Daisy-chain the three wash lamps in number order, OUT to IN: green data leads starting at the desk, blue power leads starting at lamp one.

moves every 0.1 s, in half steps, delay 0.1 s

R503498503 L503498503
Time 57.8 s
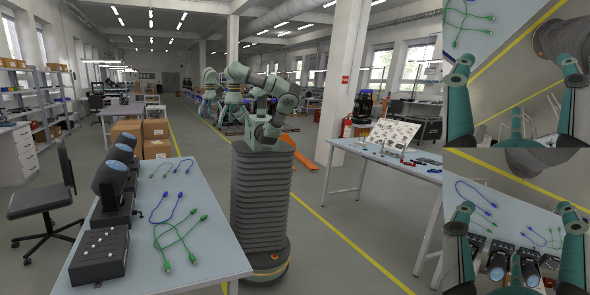C517 R484552614501600500513500401142t500418647i571541647m429541647e494517679 L515550525500600501487499599142t500582647i571459647m429459647e581515521

B500502500
B501506501
B503513502
B505521504
L500500494 B506528505
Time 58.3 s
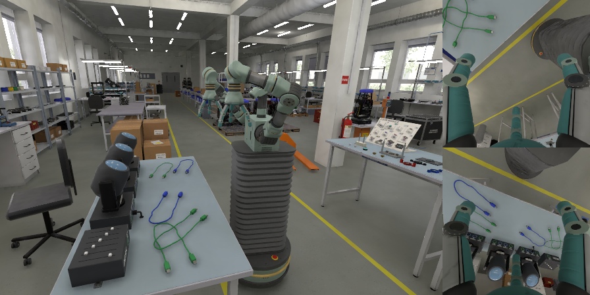C517 R484552610501600499513499401142t500418647i571541647m429541647e493517674 L516549521500600500486500599142t500582647i571459647m429459647e581515516

B508534506
B509539507
B510544508
B510549508
B511553509
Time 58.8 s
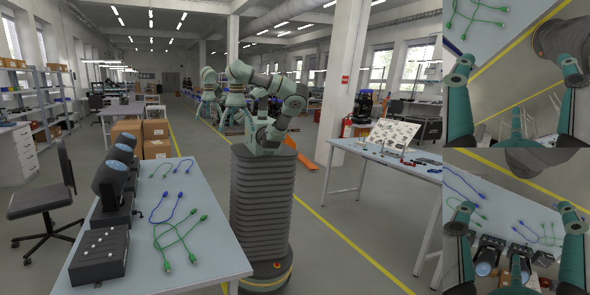C517 R482552582501600500516500401142t500418647i571541647m429541647e491517650 L517550494500600501484499599142t500582647i571459647m429459647e583515494

B512557510
B513560510
B514563510
B514564511
B514564511
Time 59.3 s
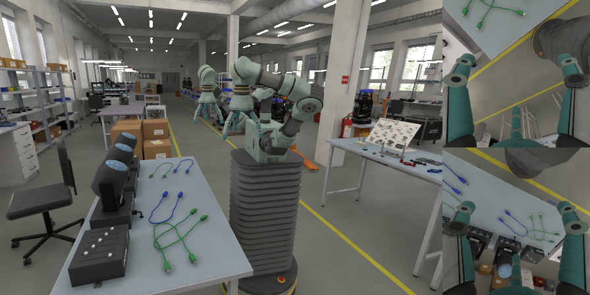C517 R482552545501600500520500402142t500418647i571541647m429541647e488517615 L520550458500600501480499598142t500582647i571459647m429459647e585515463

B514564511
B514563511
B513562511
B512559510
B512556510
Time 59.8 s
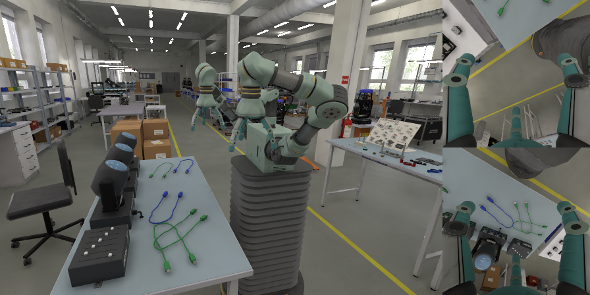C517 R483552509501600500523500403142t500418647i571541647m429541647e486517579 L524550424500600501476499597142t500582647i571459647m429459647e590515430

B512552509
B511548508
B509543507
B508537507
B507531506
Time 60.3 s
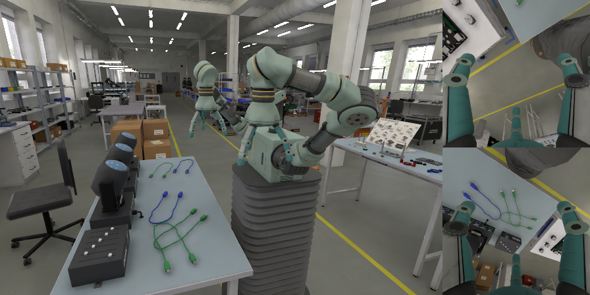C517 R485552485501600500526500403142t500418647i571541647m429541647e486517552 L528550401500600501474499596142t500582647i571459647m429459647e594515406

B505525504
B504519503
B503512502
hold
hold
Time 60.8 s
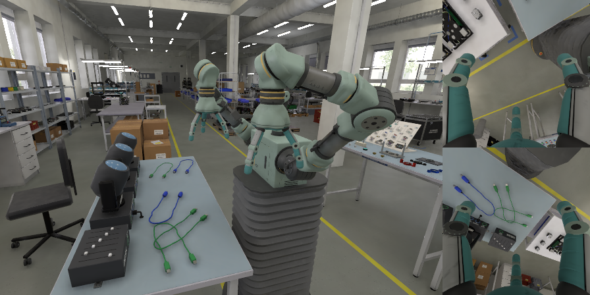C517 R486552475501600500527500404142t500418647i571541647m429541647e486517542 L530550391500600501473499596142t500582647i571459647m429459647e596515397

hold
hold
hold
hold
hold
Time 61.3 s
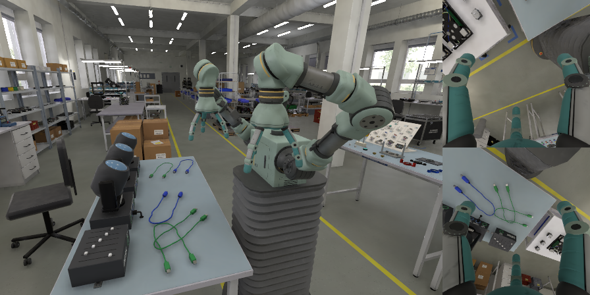C517 R486552475501600500527500404142t500418647i571541647m429541647e486517541 L530550392500600501473499596142t500582647i571459647m429459647e596515397

hold
hold
hold
hold
hold
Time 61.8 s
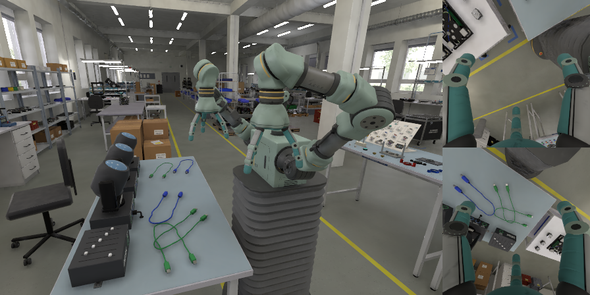C517 R486552476501600500527500404142t500418647i571541647m429541647e486517542 L530550392500600501473499596142t500582647i571459647m429459647e596515397

hold
R503494503 L502494501
R501482504e499486498 L501480504e496484499
R502464506e499468498 L502462506e496466499
R502444506e503448495 L502442506e494446502
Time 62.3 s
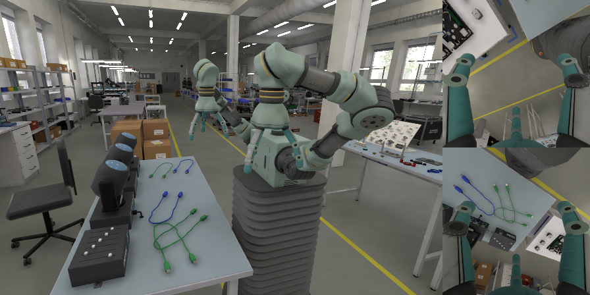C517 R486550475501600500527500404142t500418647i571541647m429541647e486515542 L530547392500600501473499596142t500582647i571459647m429459647e595513398

R503430503e507438494 L503430503e493436506
R503430503e507438494 L503430503e493436506
R502438501e503442495 L503438503e494442502
R501444504e499446496 L503442503e495444497
R501444504e497446497 L501444504e495446497
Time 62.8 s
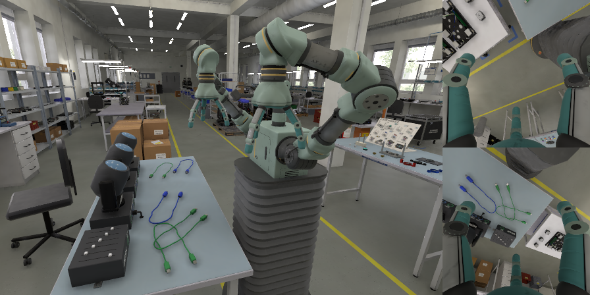C517 R486537475501600500527500404142t500418647i571541647m429541647e488503541 L530535392500600501473499596142t500582647i571459647m429459647e595501399

R501450504e493450498 L501450504e496450493
R503464503e489462499 L501464504e497462488
hold
hold
hold
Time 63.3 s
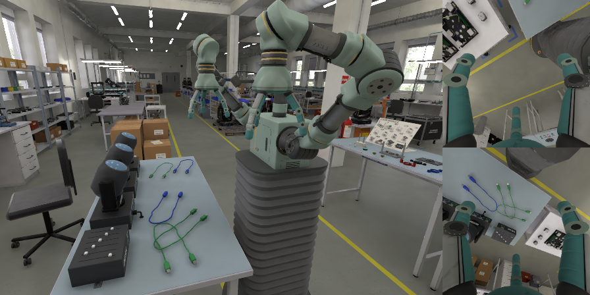C517 R486531475501600500527500404142t500418647i571541647m429541647e486496542 L530528392500600501473499596142t500582647i571459647m429459647e596494397

hold
hold
Lt500499500i498501500m502501500
Lt500494500i492505501m508504501
Lt500476506i476514506m524514506
Lt500460507i473516505m527516505
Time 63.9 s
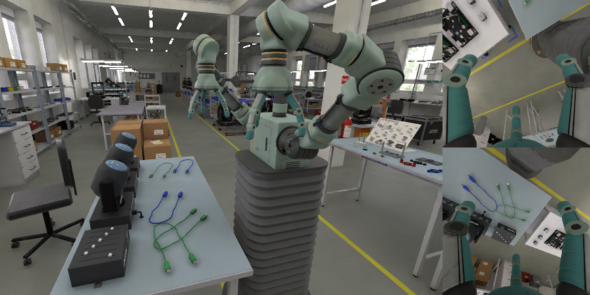C517 R486531475501600500527500404142t500418647i571541647m429541647e486496542 L530528392500600501473499596130t500575648i563464648m437463648e596494397

Lt500459504i473516503m527516503
Lt500455496i474515499m526515499
Lt500455486i479512497m521512497
Lt500457478i484509495m516509495
Lt500462469i490505496m510506496
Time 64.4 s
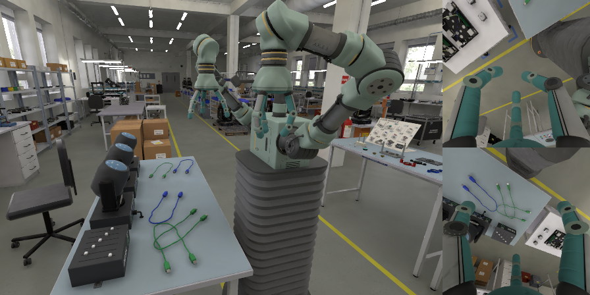C517 R486531475501600500527500404142t500418647i571541647m429541647e486496542 L530528392500600501473499596022t500499637i524486648m475486648e596494397

Lt500469467
Lt500478473i498501499m502501499
Lt500488484
Lt500496490
hold
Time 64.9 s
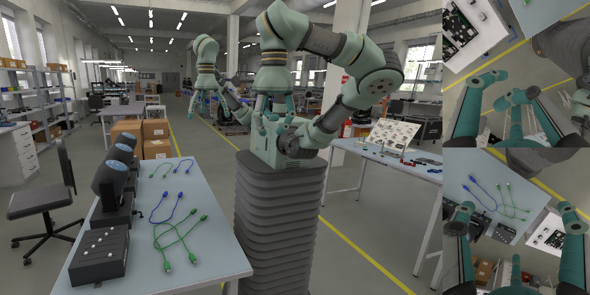C517 R486531475501600500527500404142t500418647i571541647m429541647e486496542 L530528392500600501473499596036t500471603i521487647m479488647e596494397

hold
Lt500501497
hold
L504494505
L504494507
Lt500500501
hold
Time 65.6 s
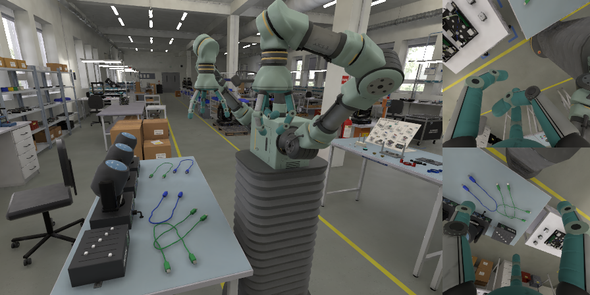C517 R486531475501600500527500404142t500418647i571541647m429541647e486496542 L530528393500600501473499596035t500472601i521487647m479488647e596494398

hold
L503496503t500499501
hold
L501498504t500500501
L501502504502502501500
L497506505505504503500e498506494
L497512505508504506500
L493514506508506508500e504510491
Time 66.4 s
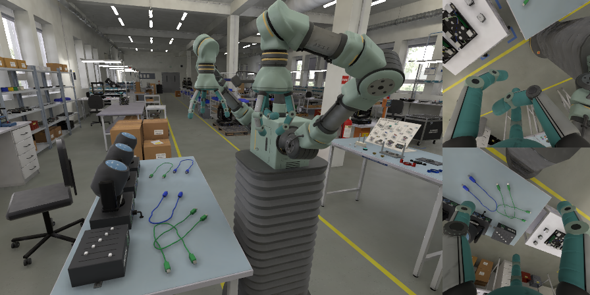C517 R486531475501600500527500404142t500418647i571541647m429541647e486496542 L529529393498600504474496597036t500472602i521487647m479488647e596495397

L492518508511506509500e505512488
L489522511513508511500e508512490
L488524516518508514500e508518485
L482528519521508515500e509524481
L479528522524508518500e511528478
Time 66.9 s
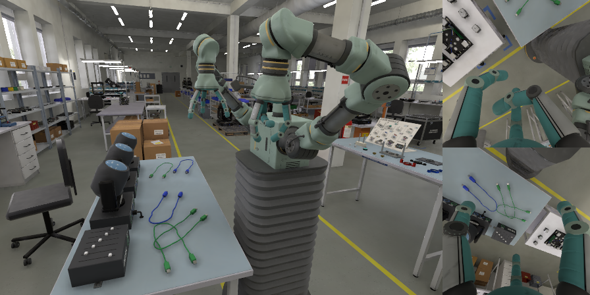C517 R486531475501600500527500404142t500418647i571541647m429541647e486496542 L527534395492599513480485597035t500472602i521487647m479488647e598498394

L474530526527506522500e511530478
L471528531530506525500e512532476
L466526536534504526500e512536476
L464522541539502529500e513538473
L459518547541498530500e513542472
